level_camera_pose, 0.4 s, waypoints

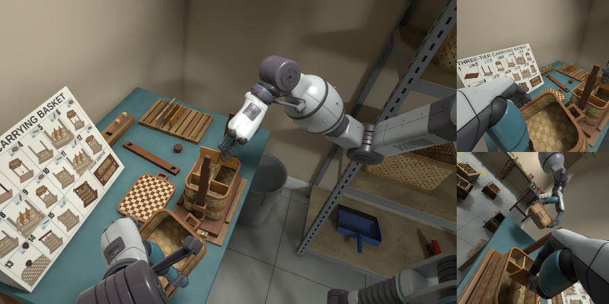R 86 598 609, -32 95 0, -46 -15 -87, 0, tips 21 48 153, 25 67 155, 9 55 79. L -61 580 302, 32 88 35, 74 0 -67, 119, tips 23 25 147, 30 -116 154, 5 -115 154. Base. Camera 795, 10 69 71, 99 -15 0
R522649402468595500454485413000t500500500i500500500m500500500 L485645325532588535574500433119t500500500i500500500m500500500 B500500500

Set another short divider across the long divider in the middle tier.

R522650402467594503454486412000t501508497i501492497 L485645326532588535574499433105t498495502i500504500m500510499
